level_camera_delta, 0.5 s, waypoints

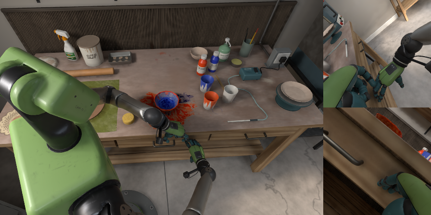R 169 1022 506, -13 86 49, -22 -51 84, 96, tips 15 -12 123, 21 106 124, 4 107 125, -13 106 122, -28 104 102. L 74 820 462, 0 100 1, -100 0 -8, 40, tips 15 -9 116, 15 -85 117, 6 -43 74, -10 -40 66, -21 -39 60. Camera 1036, 0 77 64, 100 -1 0

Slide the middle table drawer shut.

R499499508500500500500t500500500i500500500m500500500r499510497 L500500500500500500501t500499500i500500500m500500500r500500500l500500500
